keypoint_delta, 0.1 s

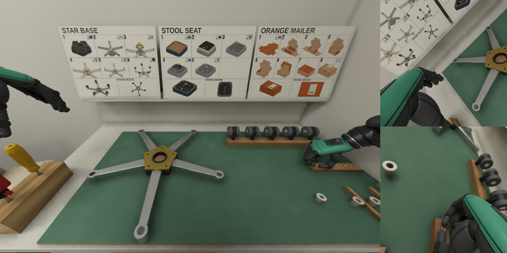R 497 411 339, 4 100 -2, -94 5 35, 3, tips 17 30 106, 19 53 106, 6 43 74, -10 40 66, -22 39 59. L -362 147 265, 1 100 0, -20 0 -98, 96, tips 15 12 123, 21 -106 124, 4 -106 125, -13 -107 122, -28 -104 102. Base. Head 0 20. Camera 432, 0 54 84, 100 0 0

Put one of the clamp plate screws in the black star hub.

R501505499498500501506499498t500503500i500500501m500500500r500500500l501500500 L501500501 B500500500
